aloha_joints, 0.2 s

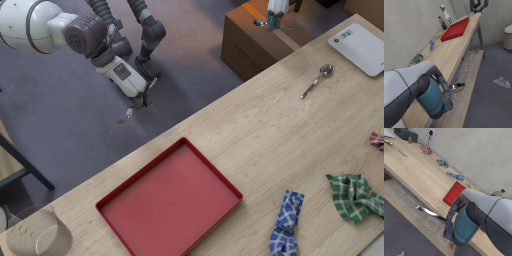R joints 136 61 -91 98 80 -63 27, 837 -332 957, 0 1 -100, 97 23 0, 0, tips 24 46 134, 28 66 135, 9 55 83. L joints 88 33 -19 98 -119 99 172, 813 233 933, -1 0 -100, -75 66 1, 0, tips 25 -47 133, 27 -68 135, 9 -55 79. Torso joints 276. Base. Camera 1400 -527 1790, -41 29 -87, 58 82 0
[1.544, 0.570, -0.326, 1.714, -2.074, 1.732, 2.999, 0.00, 0.025, -0.047, 0.133, 0.027, -0.068, 0.135, 0.009, -0.055, 0.079, 2.369, 1.072, -1.586, 1.709, 1.399, -1.096, 0.465, 0.00, 0.024, 0.046, 0.134, 0.028, 0.066, 0.135, 0.009, 0.055, 0.083, 0.276, 0.000, 0.000, 0.000]

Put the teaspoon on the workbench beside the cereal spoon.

[1.549, 0.496, -0.289, 1.653, -2.215, 1.738, 3.011, 0.00, 0.026, -0.050, 0.132, 0.027, -0.066, 0.134, 0.009, -0.056, 0.079, 2.348, 0.983, -1.584, 1.550, 1.402, -1.074, 0.418, 0.00, 0.025, 0.050, 0.132, 0.029, 0.062, 0.133, 0.009, 0.055, 0.083, 0.277, 0.000, 0.000, 0.000]
